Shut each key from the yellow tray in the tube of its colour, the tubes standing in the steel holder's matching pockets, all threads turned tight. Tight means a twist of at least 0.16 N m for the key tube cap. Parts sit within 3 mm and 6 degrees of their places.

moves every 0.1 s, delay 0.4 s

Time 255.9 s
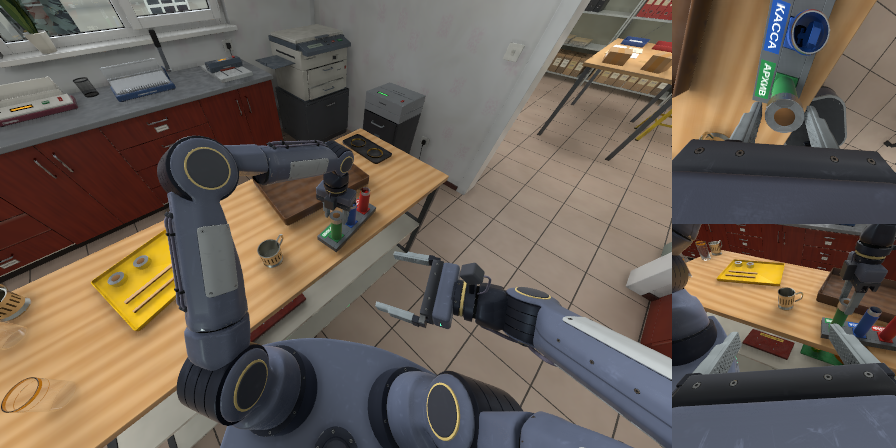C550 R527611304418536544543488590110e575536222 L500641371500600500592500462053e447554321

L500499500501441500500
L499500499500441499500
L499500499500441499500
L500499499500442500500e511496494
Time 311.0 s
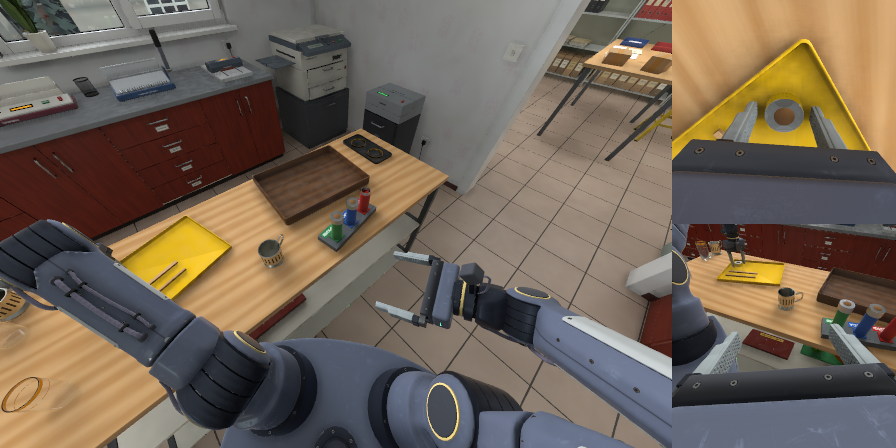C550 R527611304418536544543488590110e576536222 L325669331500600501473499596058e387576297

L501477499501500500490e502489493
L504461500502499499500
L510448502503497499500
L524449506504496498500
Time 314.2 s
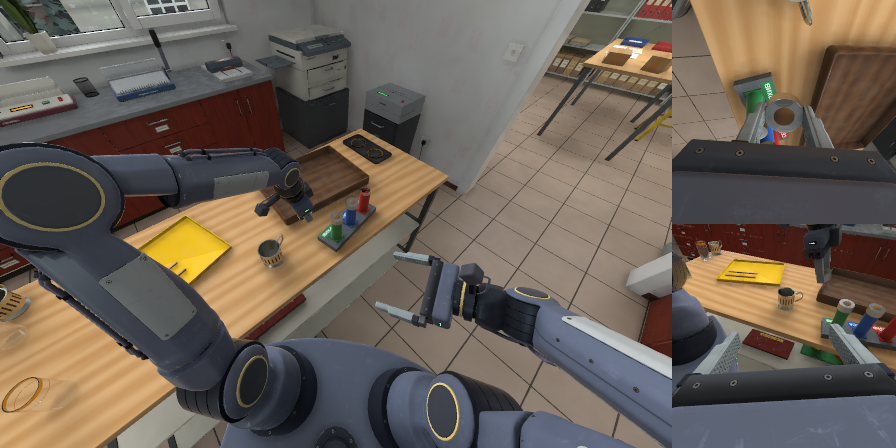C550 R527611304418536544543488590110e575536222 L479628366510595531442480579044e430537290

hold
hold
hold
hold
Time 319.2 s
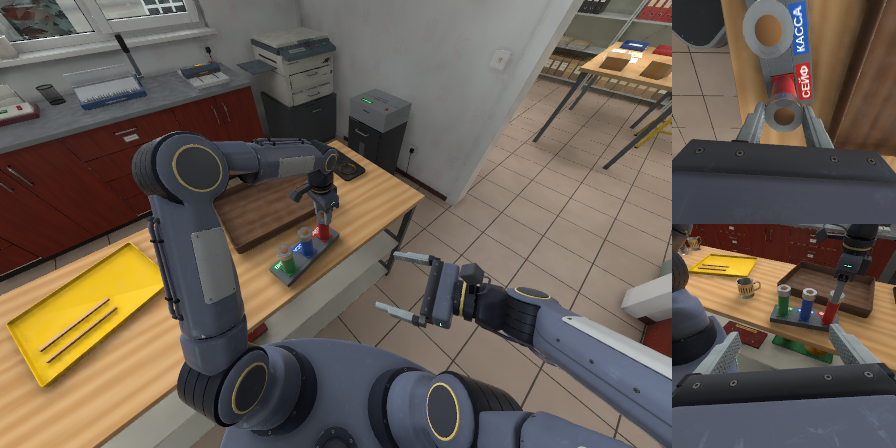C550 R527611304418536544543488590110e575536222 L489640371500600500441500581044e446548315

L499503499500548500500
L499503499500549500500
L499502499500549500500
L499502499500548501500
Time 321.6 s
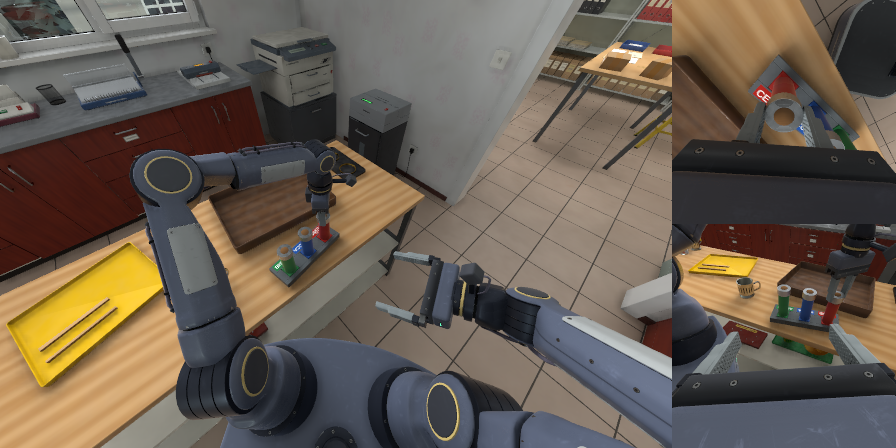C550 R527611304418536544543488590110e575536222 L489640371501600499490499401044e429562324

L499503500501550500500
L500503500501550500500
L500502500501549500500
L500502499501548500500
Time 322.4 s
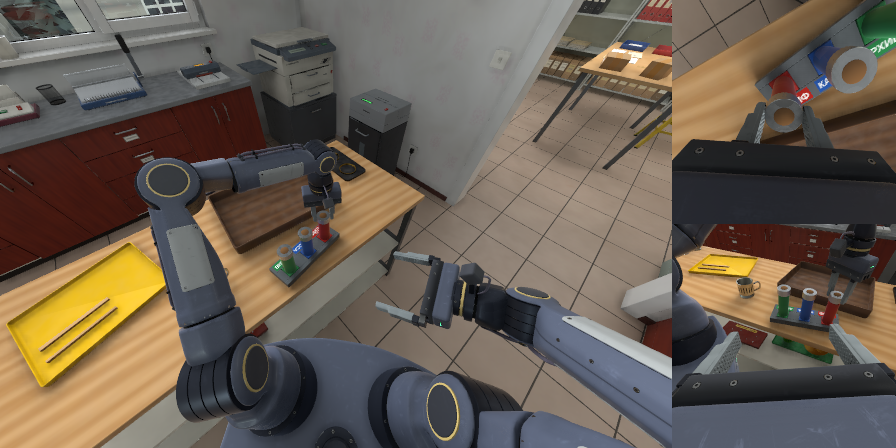C550 R527611304418536544543488590110e575536222 L489640371500600500400500492044e426569328

L499502499500538500500
L499502499500520500500
L499502499500506500500
hold
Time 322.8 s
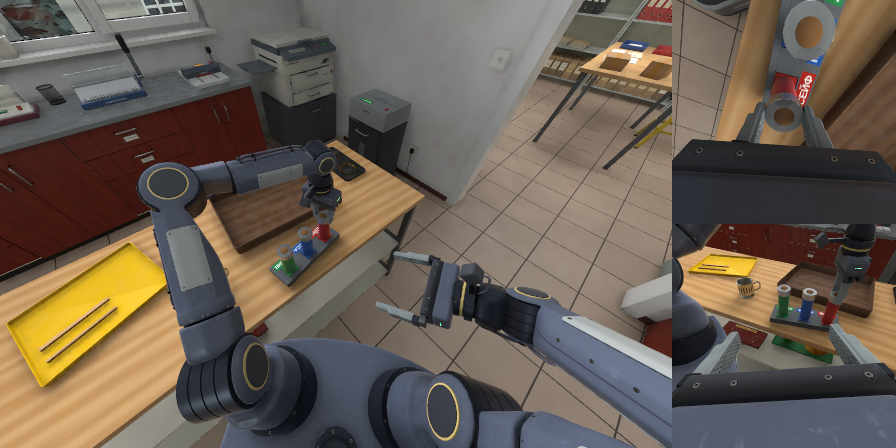C550 R527611304418536544543488590110e575536222 L489640371500600500418500557044e424572329

hold
L500499499
hold
hold
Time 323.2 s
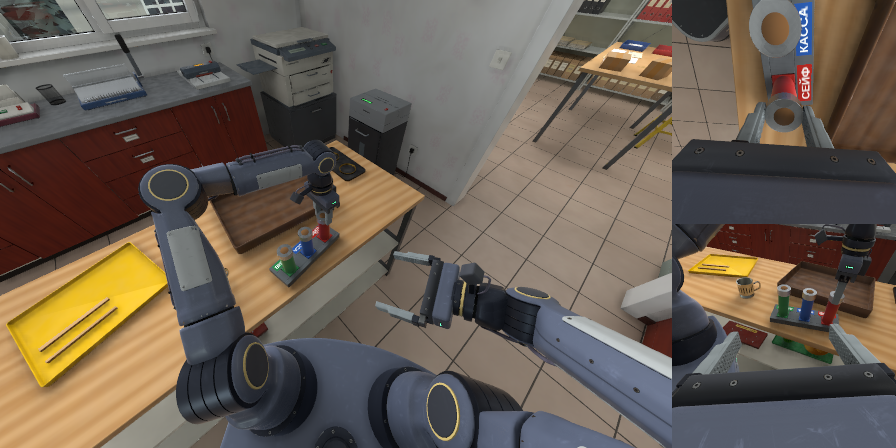C550 R527611304418536544543488590110e575536222 L489640371501600500435500576044e423574330

hold
L500499499500500500510
L500499499500500500509
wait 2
L499500499500491500500
L499502499500470500500
L499502499500452500500
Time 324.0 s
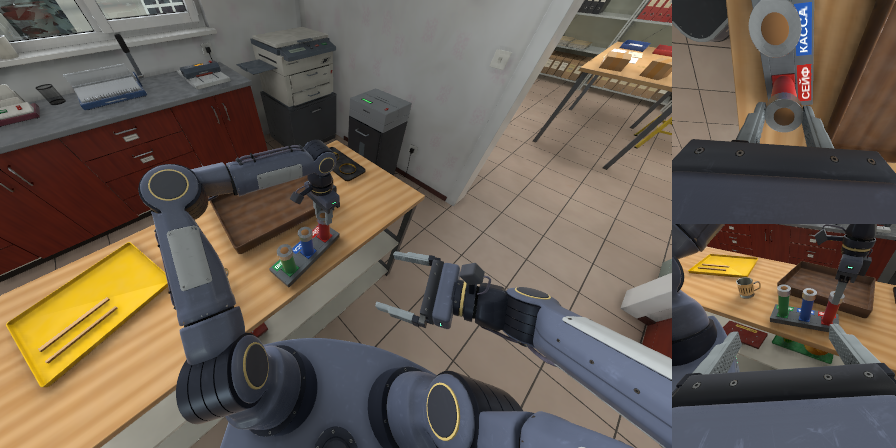C550 R527611304418536544543488590110e575536222 L489640371500600500435500576048e423574330

L500501499500443500500e505489495
L500500499500441499500
L499499499500441499500
L499499499500441500500
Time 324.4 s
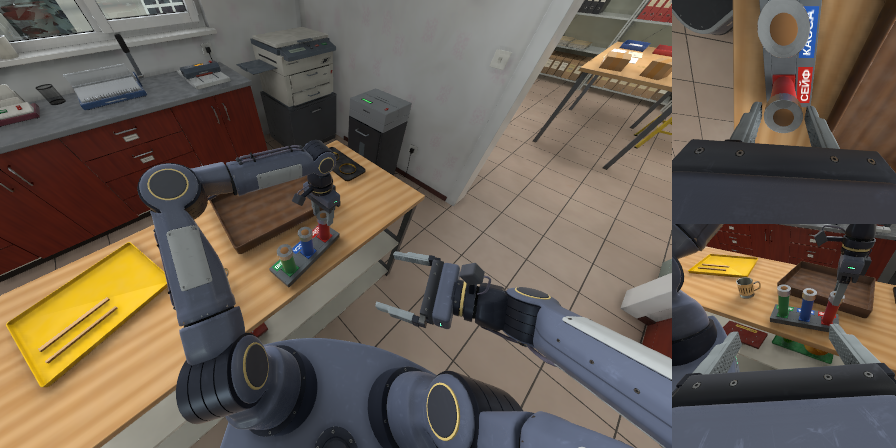C550 R527611304418536544543488590110e575536222 L489641371500600500423500564053e424572329

L500499499500441500500e507489495
L500499499500442499500
L500499499500443499500
L500499499500442500500
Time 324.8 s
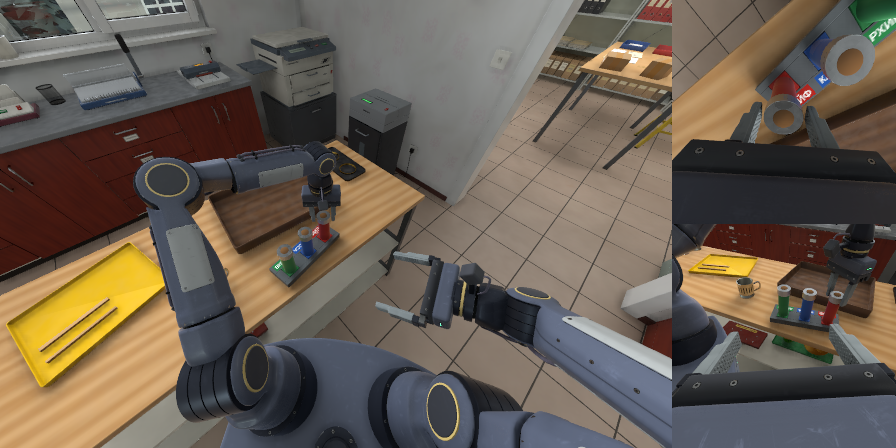C550 R527611304418536544543488590110e575536222 L489641371500600500401500487053e426567327

L500499499500442500500
L499499499500442499500e508491495
L500499499500441499500
L500499499500441499500
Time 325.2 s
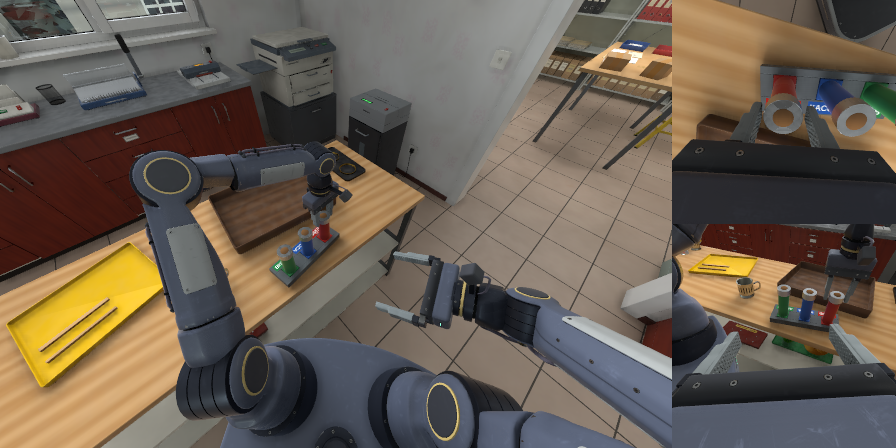C550 R527611304418536544543488590110e575536222 L489641371500600500443501418053e429562324

L500499500500441499500
L499500499499442500500
L500499499500442500500e509494496
L500499499500442499500
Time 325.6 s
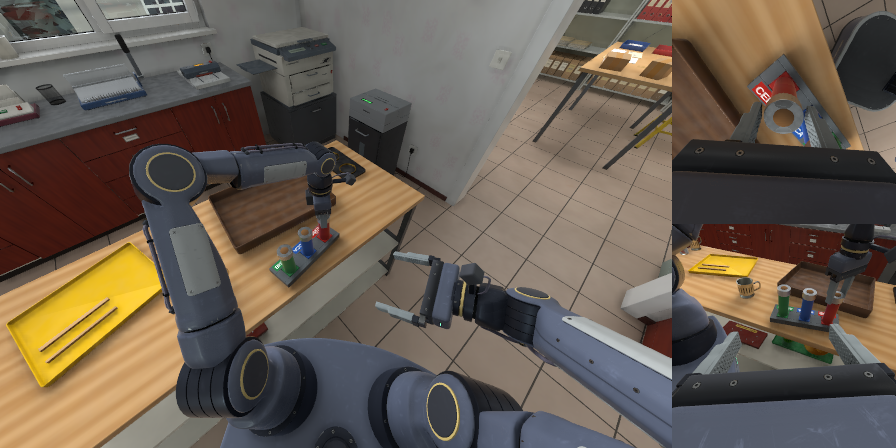C550 R527611304418536544543488590110e575536222 L489641371500600500522500403053e433558322

L499500499500442499500
L500499499500441499500
L501499499500442499500
L500499499500442499500
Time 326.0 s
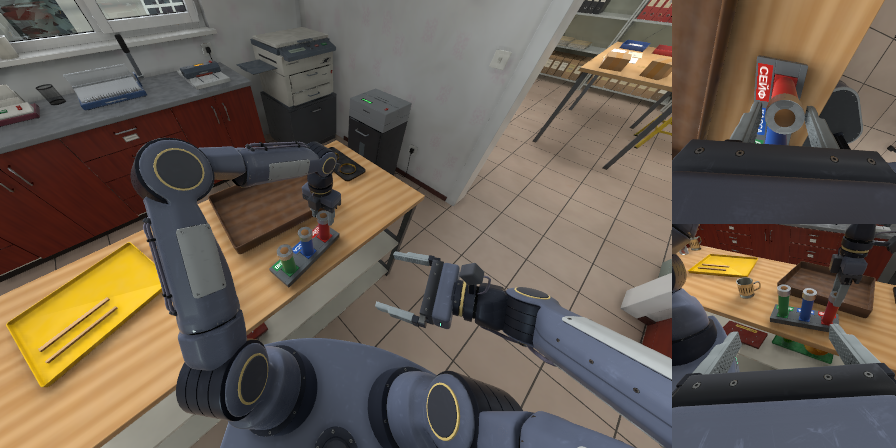C550 R527611304418536544543488590110e575536222 L489641371500600500588500452053e437554319

L499500499500442499500
L500499499500442500500
L500499499500442500500e510496496
L500499500500441499500
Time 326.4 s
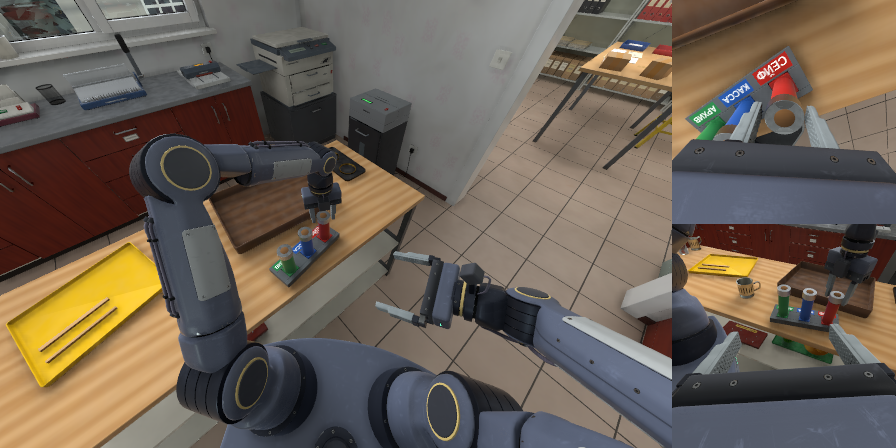C550 R527611304418536544543488590110e575536222 L489641371500600501594500533053e442550317

L499500499500442499500
L500499499500442499500
L500499499500442499500
L499499499500448499460
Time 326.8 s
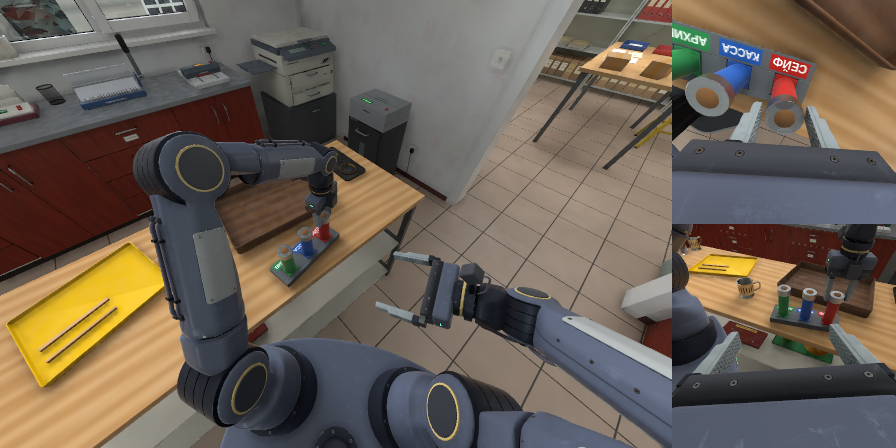C550 R527611304418536544543488590110e575536222 L489641371500600501539500592053e447548314

L499499499500461500460
L500500499500476500460
L500500499500489500500
L499500499500506500460e504499499
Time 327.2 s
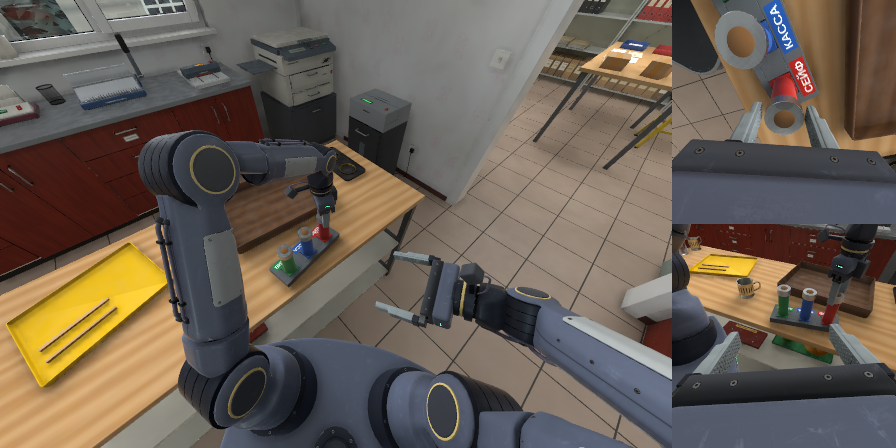C550 R527611304418536544543488590110e575536222 L489641371500600500458500591053e452546312

L499500499500530500490
L500500499500549500490
L500500499500557501490
L500500499500558501500
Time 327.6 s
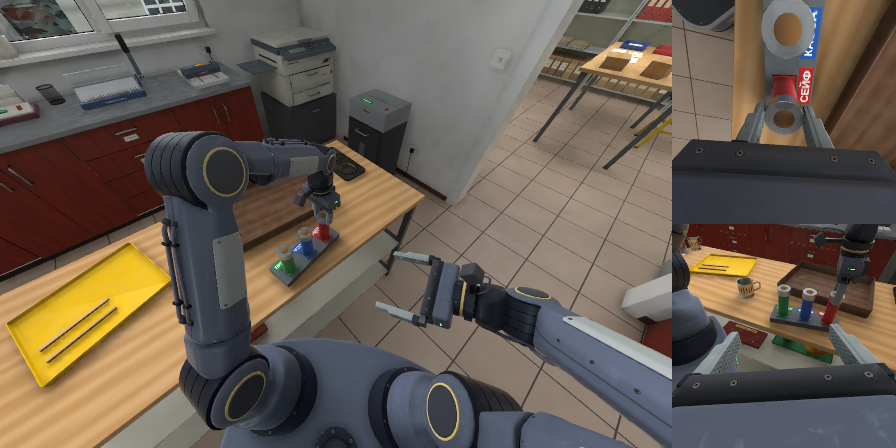C550 R527611304418536544543488590110e575536222 L489641371500600501426500567044e455545311

L499500499500559501500
L499500499500558500500
L499500499500558500500
L500500499500559501500e485507508
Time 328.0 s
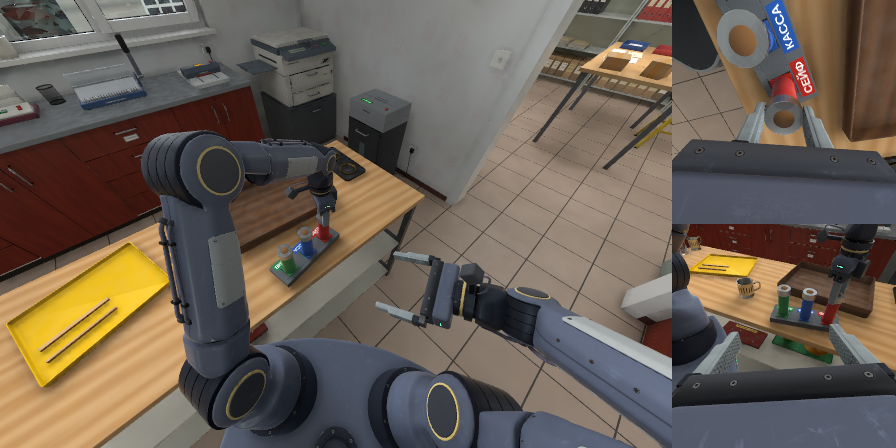C550 R527611304418536544543488590110e575536222 L489641371500600501475499597044e453545312

L500500499500558501500
L499500499500558501500
L499500499500558501500
L499500499501559501500
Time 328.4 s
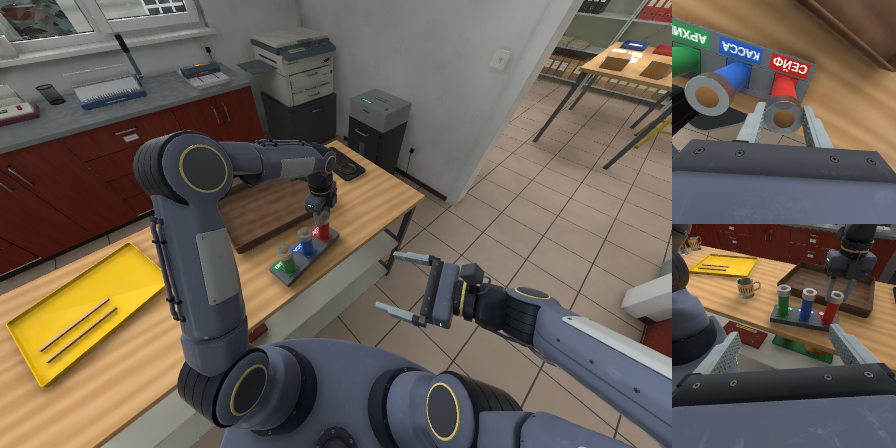C550 R527611304418536544543488590110e575536222 L489641371501600500556499583044e448547314

L499500500501558501500
L499500500500559501500
L499500500500558501500e488511507
L499500500501559501500
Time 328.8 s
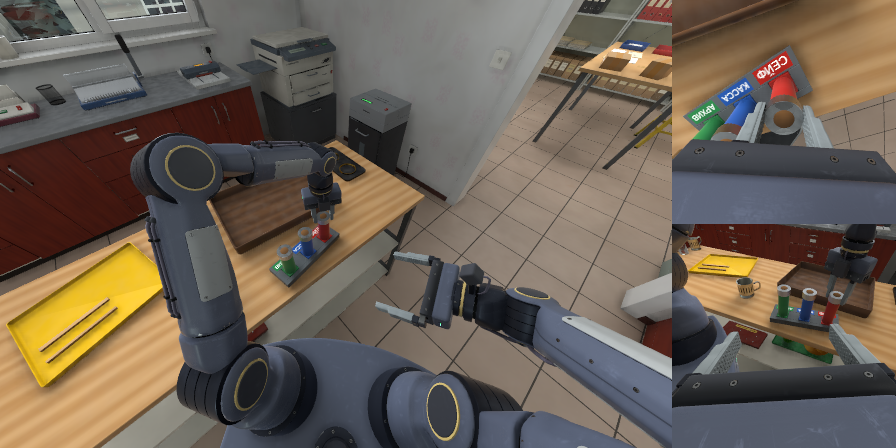C550 R527611304418536544543488590110e575536222 L489641371500600500599500515044e442550317

L499500499501559501500
L500500500501558501500
L500500500501558501500
L499500500501558500500e488511507
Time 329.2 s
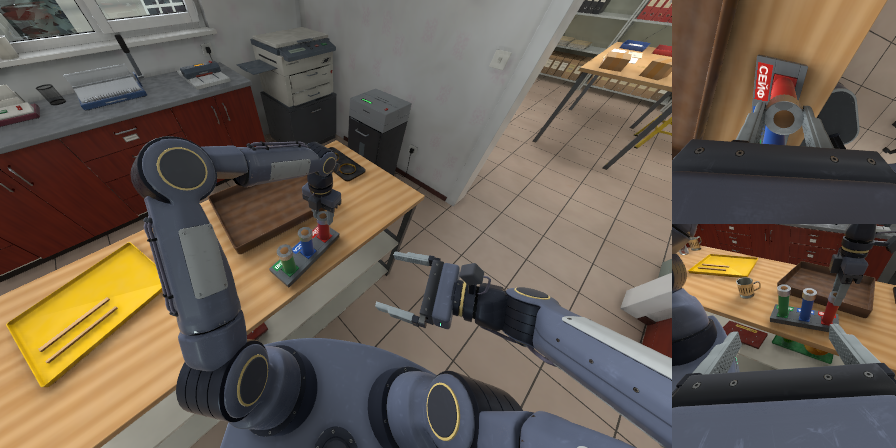C550 R527611304418536544543488590110e575536222 L489641371500600500578499438044e438554319

L499500500501559500500
L500500500501558500500
L500500499501558500500
L500500499501559500500
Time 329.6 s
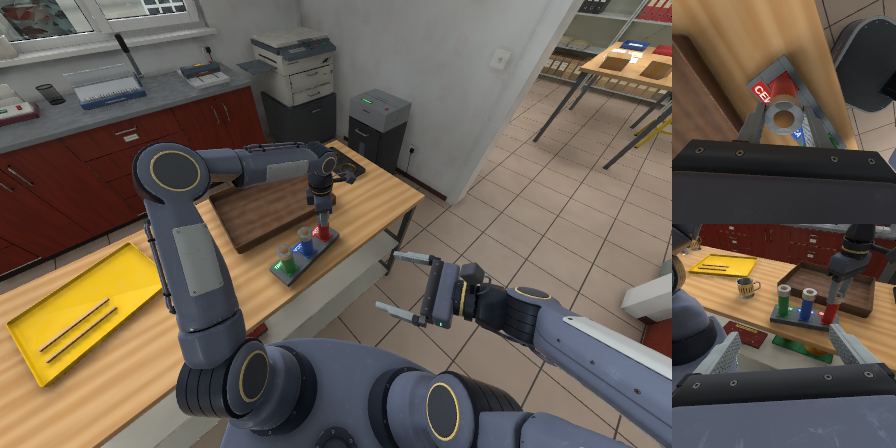C550 R527611304418536544543488590110e575536222 L489641371500600499506499400044e434557322

L500500499501559500500e490513506
L500500499501559500500
L500499500500558500500
L500499500500558500500e491517508
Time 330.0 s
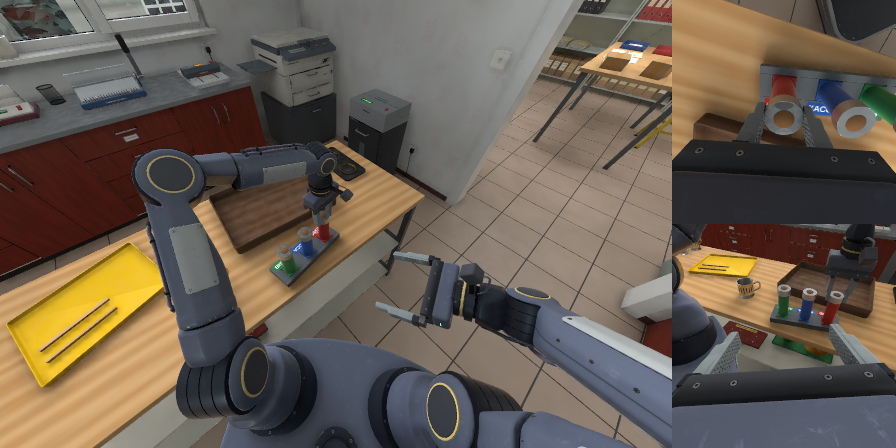C550 R527611304418536544543488590110e575536222 L489641371500600500429500429044e430562324

L500499499500559500500
L500499499501549500500e492515506
L500499499501529500500
hold
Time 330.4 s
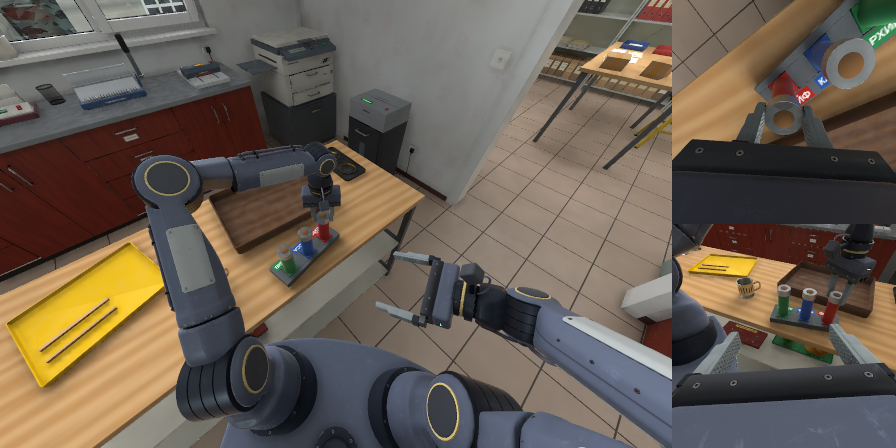C550 R527611304418536544543488590110e575536222 L489641371500600500400500504044e427567327

hold
hold
hold
hold
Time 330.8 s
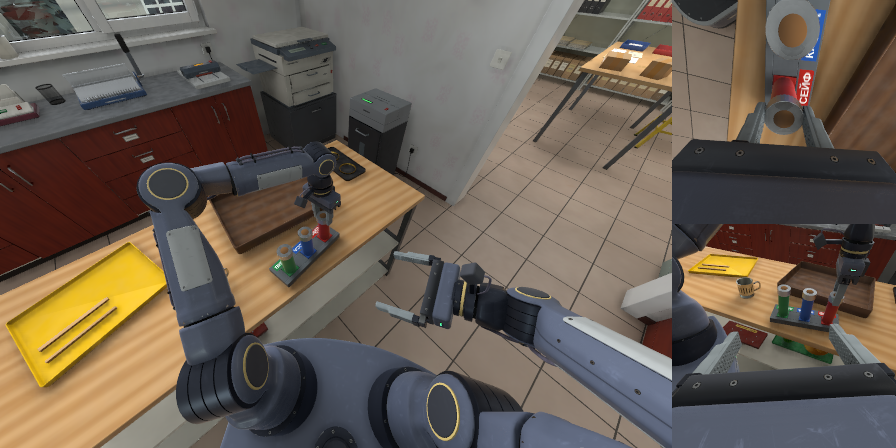C550 R527611304418536544543488590110e575536221 L489641371500600501424500565044e423573329

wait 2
L500499500500500500510
L500499500500500500509
hold
L500499499
hold
L500499499
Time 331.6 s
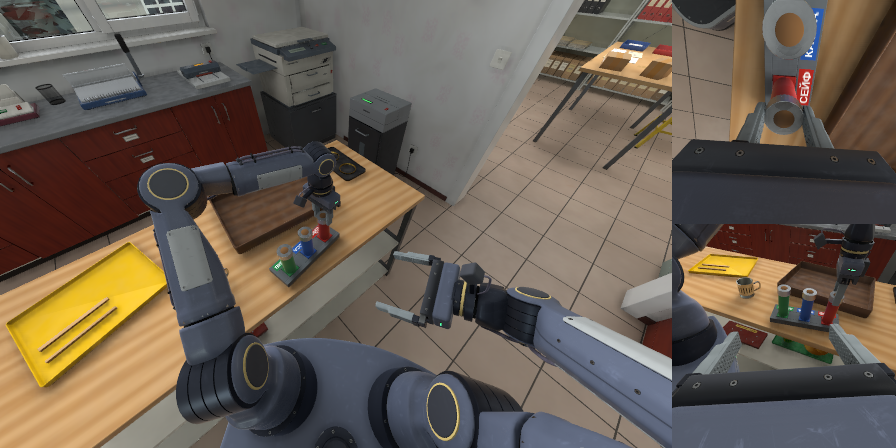C550 R527611304418536544543488590110e575536221 L489641371500600500425500566044e424573329

L500499499500492500500
L500499499500471500500
L500499499500452499500
L500499499500445499500
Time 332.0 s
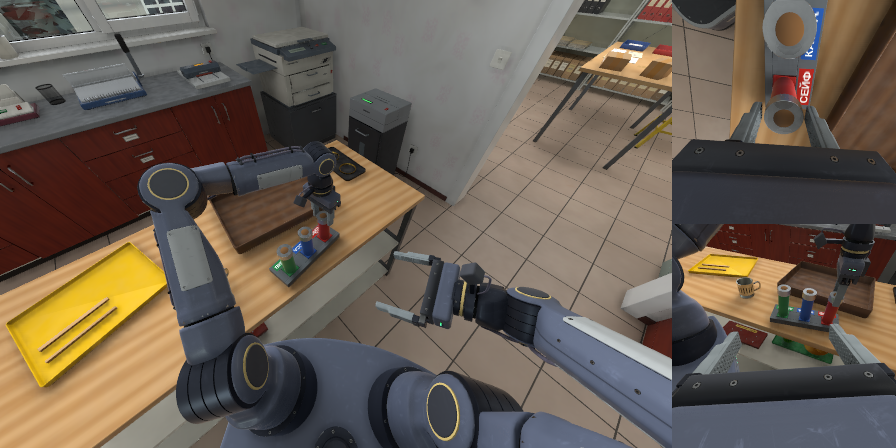C550 R527611304418536544543488590110e575536221 L489641371500600500425500566053e424573329

L500499499500444500500e506489496
L500500499500444500500
L500499499500444499500
L500499499500443499500
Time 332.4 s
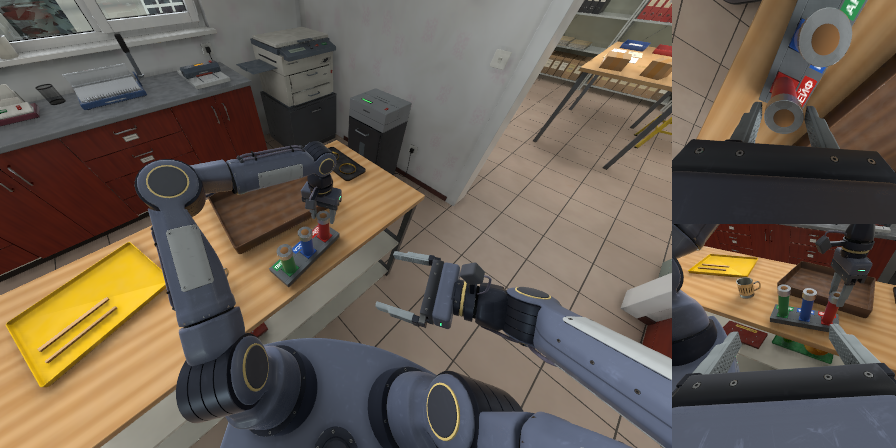C550 R527611304418536544543488590110e575536221 L489641371500600500403500524053e425570328

L500499499500443499500e508490495
L500499500500443500500
L500499499500444500500
L500499499500442499500
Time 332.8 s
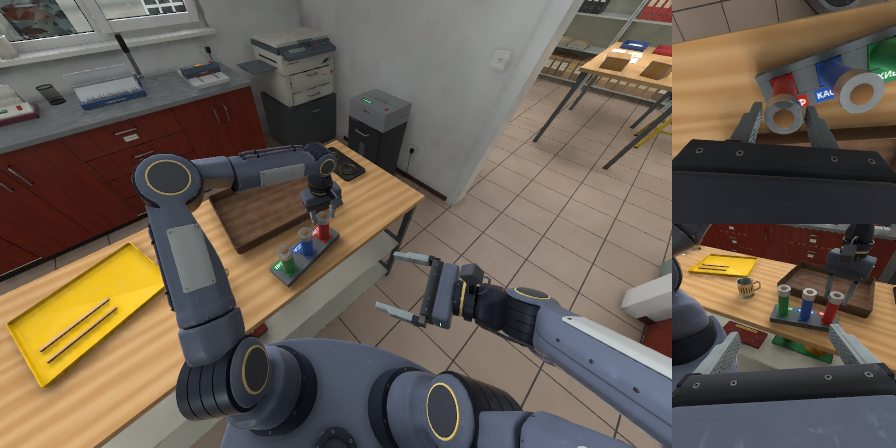C550 R527611304418536544543488590110e575536222 L489642371500600500416500446053e428565326

L499500499500444499500e507492495
L499499499500443499500
L500499499500444500500
L500499499500444500500
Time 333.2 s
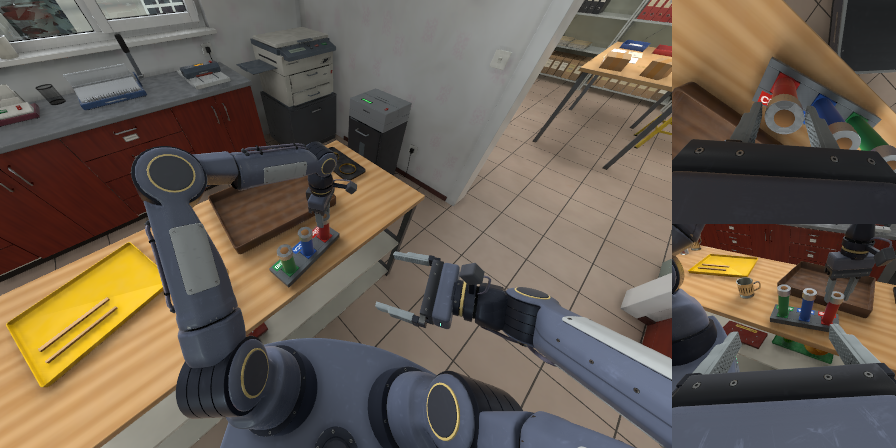C550 R527611304418536544543488590110e575536222 L489641371500600500481500402053e431560323

L500499500500444499500
L500499500500443499500
L500499499500443499500e508494496
L500499499500442499500
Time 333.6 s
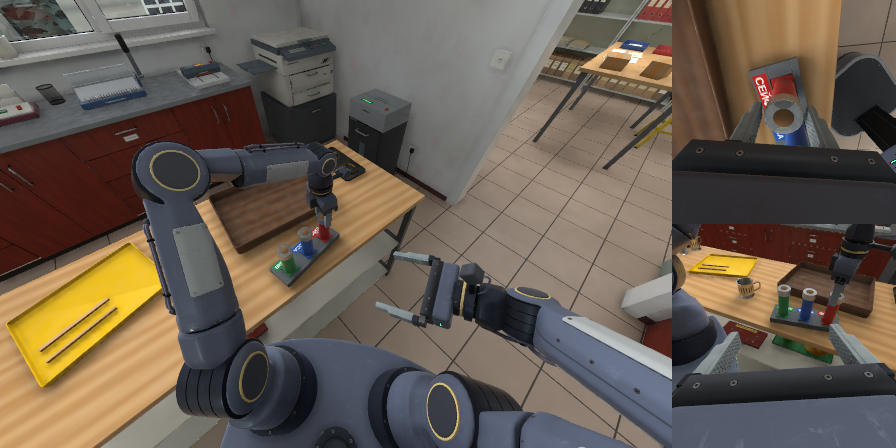C550 R527611304418536544543488590110e575536222 L489642371500600501558501419053e435556321

L499500499500443499500
L500499499500443499500
L500499499500443499500
L500499499499443499500
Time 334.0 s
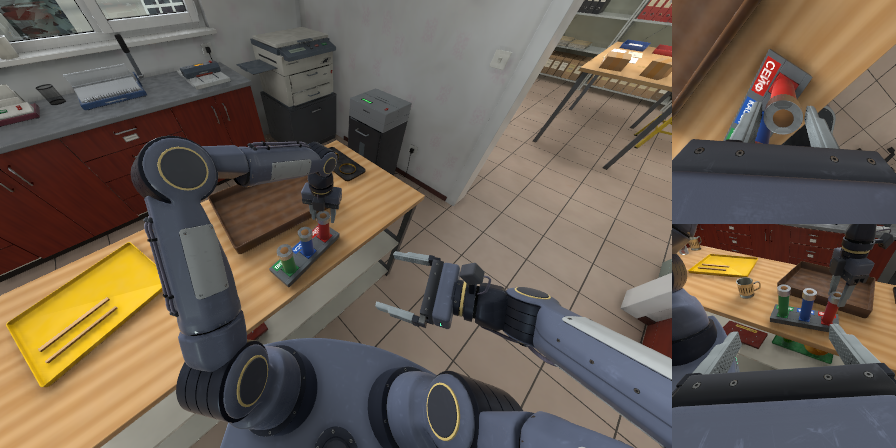C550 R527611304418536544543488590110e575536222 L489641371500600501599500487053e439553318

L499500499499442499500
L499499499500442500500e511495495
L500499499500444500500
L500499499500444499500
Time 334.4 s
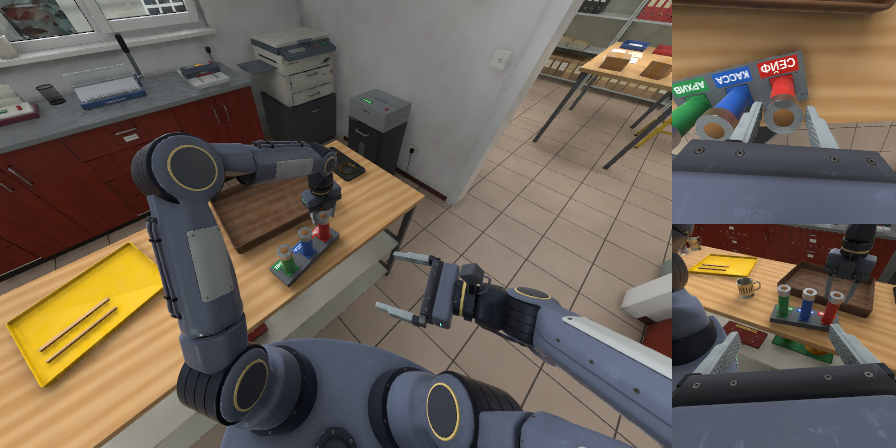C550 R527611304418536544543488590110e575536222 L489641371500600501578499563053e444550316

L500500499500444499500
L499499499500444500500
L500499499500449500460
L500499499500462500460
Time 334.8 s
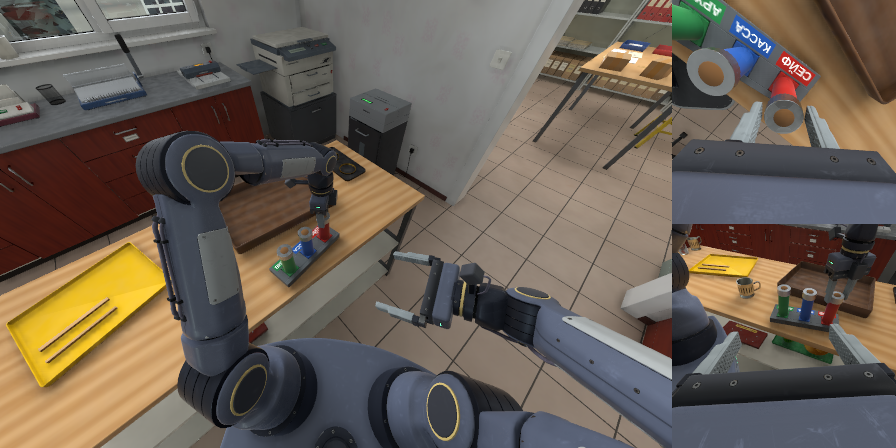C550 R527611304418536544543488590110e575536222 L489641371500600500507500600053e449547314

L500500499500476500460
L499500499500489500500
L499500499500505500490
L499500499501528500490e497500501
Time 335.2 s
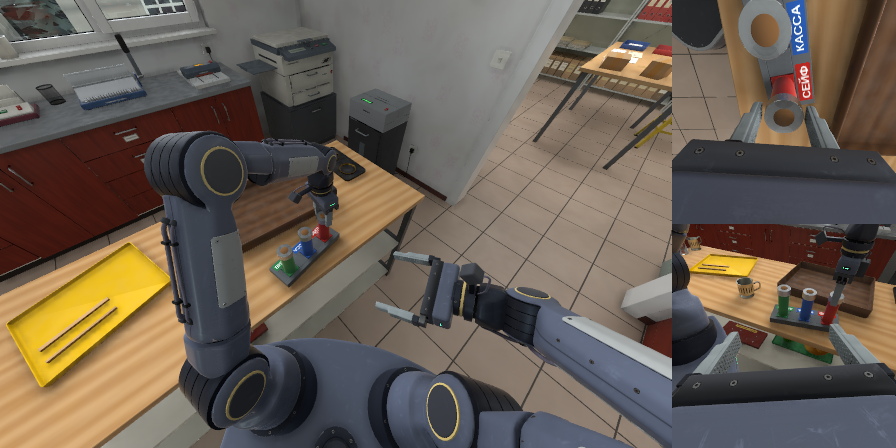C550 R527611304418536544543488590110e575536222 L489641371500600500437500577053e455545311

L499500499501547500490
L499500500501555501500
L499500500500555501500
L499500500500555501500
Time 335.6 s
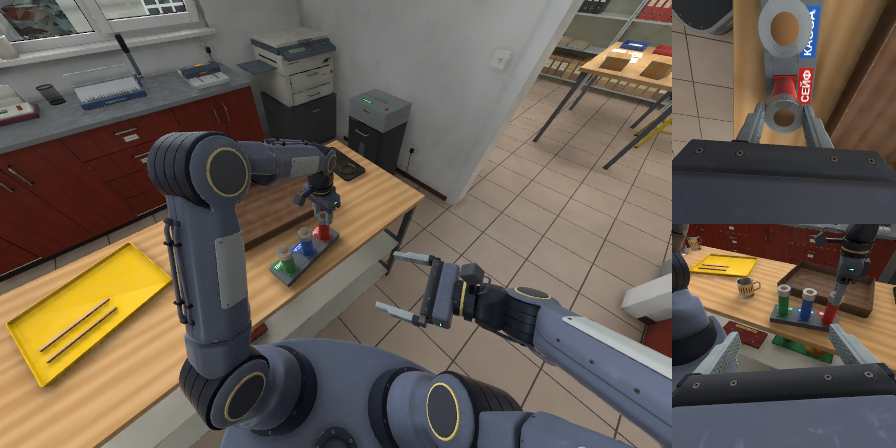C550 R527611304418536544543488590110e575536222 L489641371500600500432500573044e456545311

L499500499501555500500
L500500499501554500500
L500500500501555501500
L500500500501556501500e486507507
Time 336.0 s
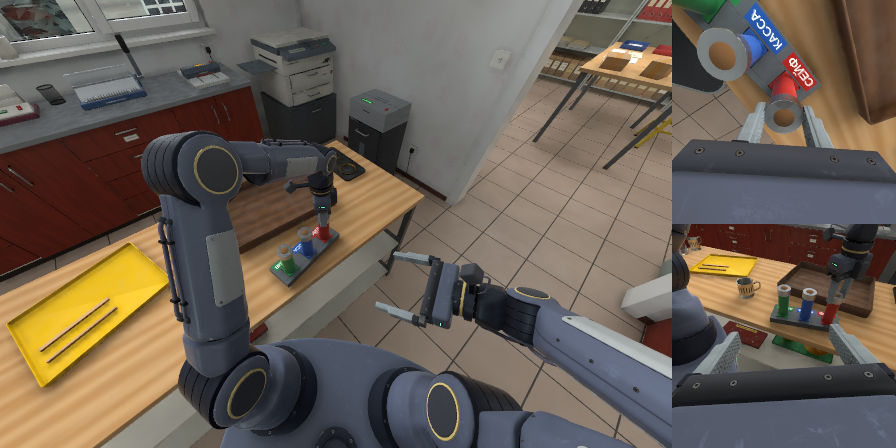C550 R527611304418536544543488590110e575536222 L489642371500600500503500600044e452546312

L499500500501555500500
L499500500501554500500
L500500499501556500500
L500500499501556500500
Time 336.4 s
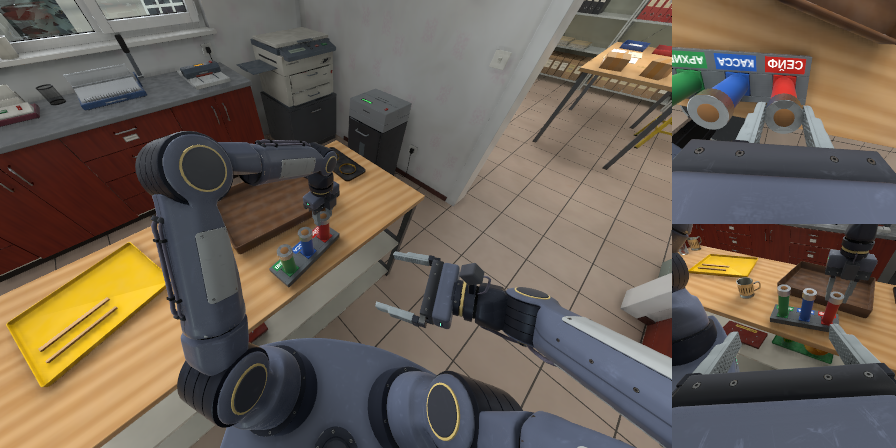C550 R527611304418536544543488590110e575536222 L489642371500600500573500568044e448548315

L500500500500555500500
L500500500500555501500
L500500499501555501500
L500500499501555500500e487509506
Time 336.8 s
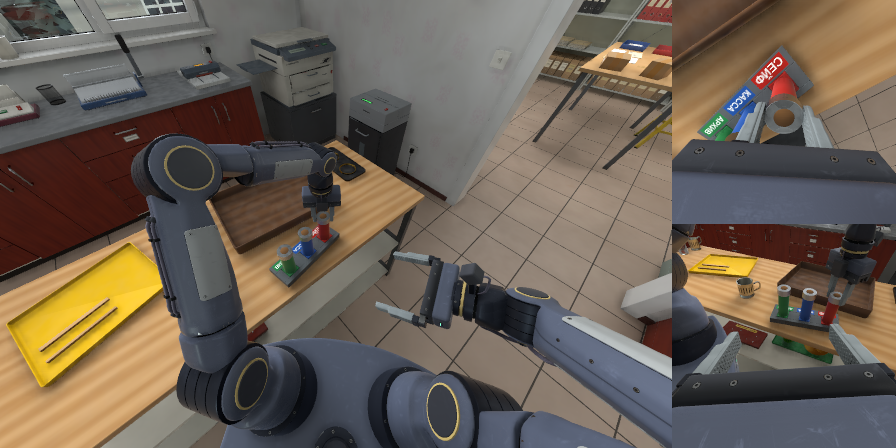C550 R527611304418536544543488590110e575536222 L489642371500600500600500497044e442551317

L500500500501555500500
L500500500500555500500
L500500500501555501500
L500500500501556501500
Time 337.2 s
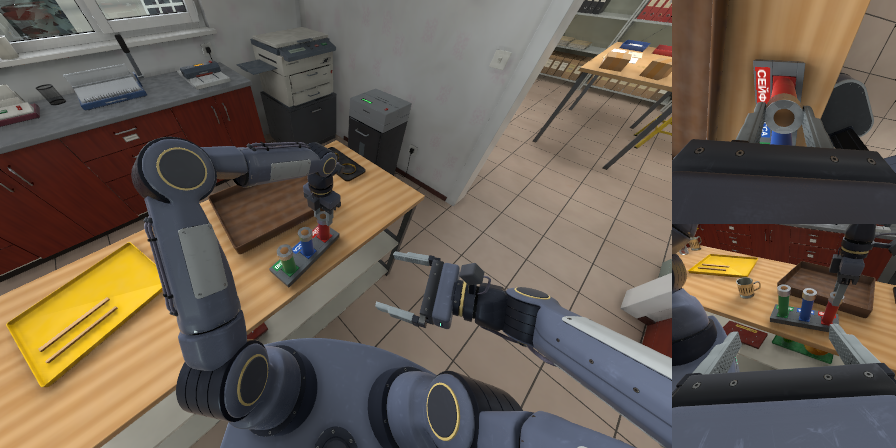C550 R527611304418536544543488590110e575536222 L489642371500600500568500427044e438553319

L500500500501556500500
L499500500501555500500e489512506
L500500500501555500500
L500500500501556500500
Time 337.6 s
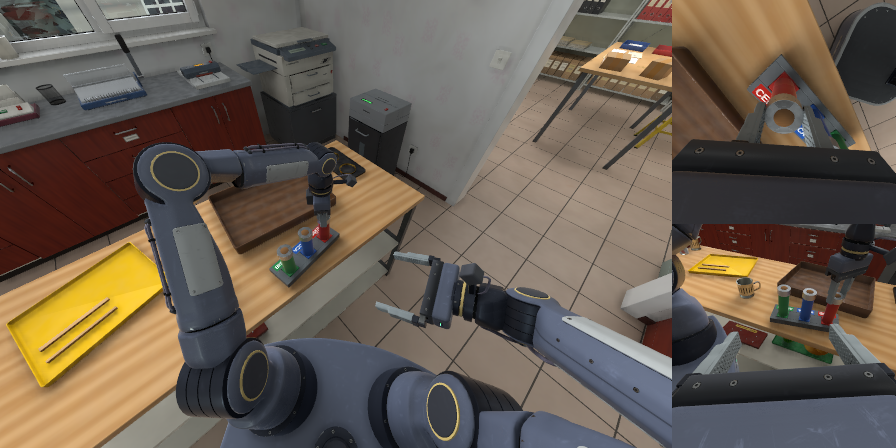C550 R527611304418536544543488590110e575536222 L489642371500600500495500400044e434557322

L500499499501556500500
L500499499501556500500
L500499499501548500510e492511505
L500499500501526500509
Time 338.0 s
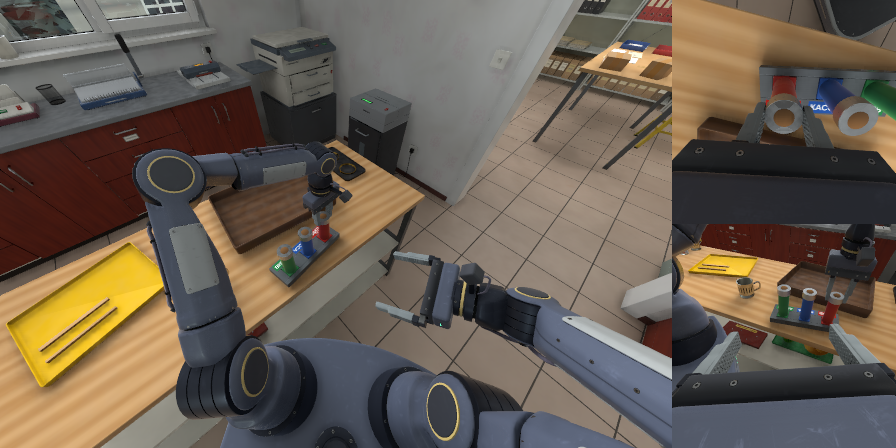C550 R527611304418536544543488590110e575536222 L489642371500600499426499433044e430562324

hold
hold
hold
hold
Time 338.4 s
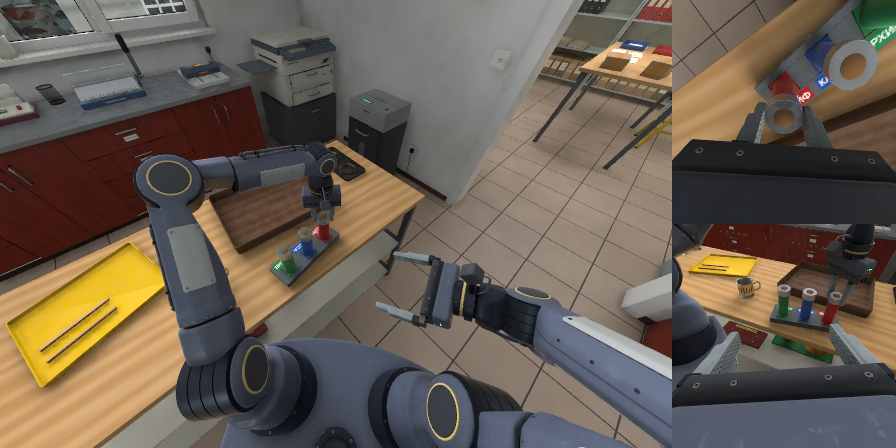C550 R527611304418536544543488590110e575536222 L489642371500600500400500498044e427566326

L499500499500491500500
L500500499500470499500
L500499499500457499460
L500499498500462500460
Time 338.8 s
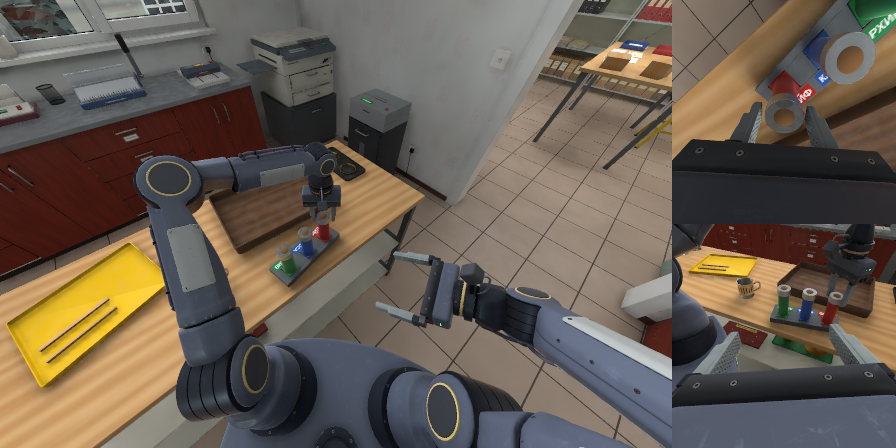C550 R527611304418536544543488590110e575536222 L489642371500600500400500500053e427567327

L500499499500476500460
L500500499500489500500
L500499499500502500460
L500499499500517500490
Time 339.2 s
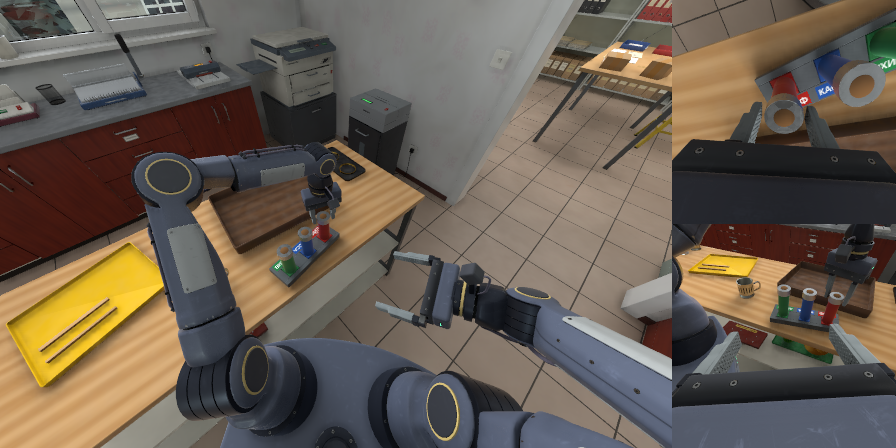C550 R527611304418536544543488590110e575536222 L489642371500600500409500459053e428564325

L500499499500527500490
L500499499500532500490e494509505
L500499499500527500500
L499499499500515500500
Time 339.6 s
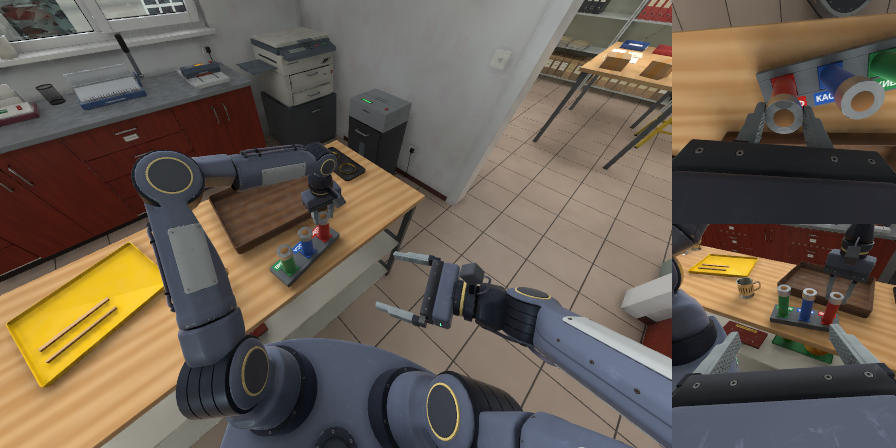C550 R527611304418536544543488590110e575536222 L489642371500600500413500450044e429563325

L500499499500505500500
hold
hold
hold
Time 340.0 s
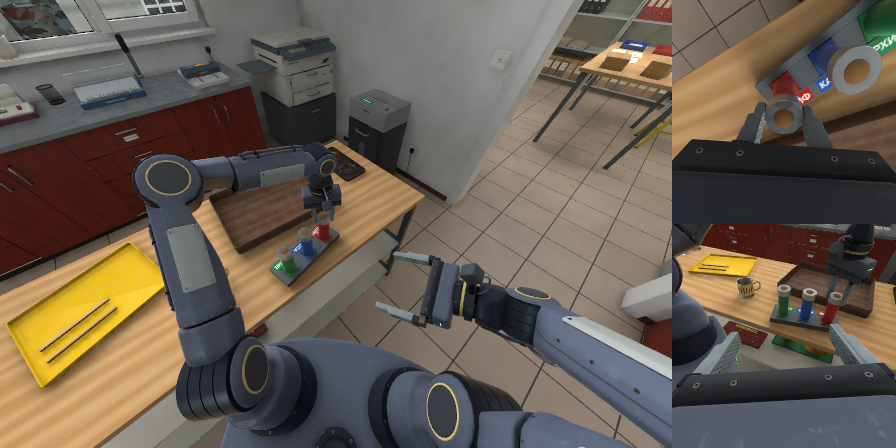C550 R527611304418536544543488590110e575536222 L489642371500600500401500488044e427566326

hold
L499499499500518500504
L499500499500535500500
L499500499500540501500
L500499499501535501500
L500499499501528501500e496508504
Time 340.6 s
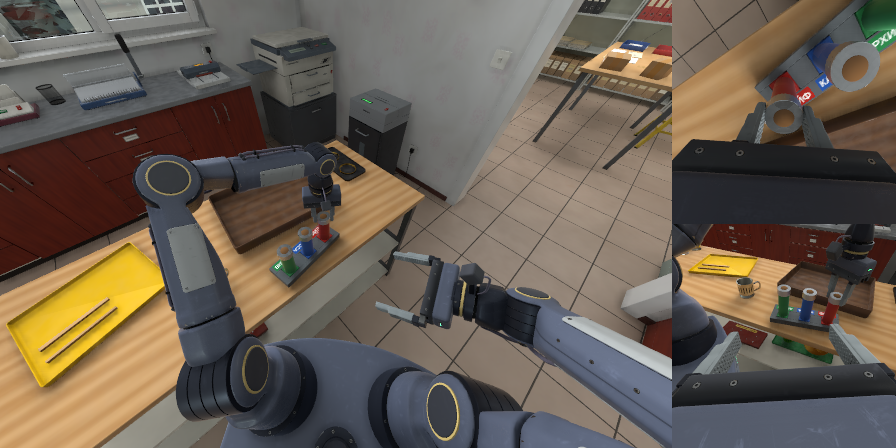C550 R527611304418536544543488590110e575536222 L489642371500600500401500489044e427566326

L500499500500522501500
L500500499500514500504
hold
hold
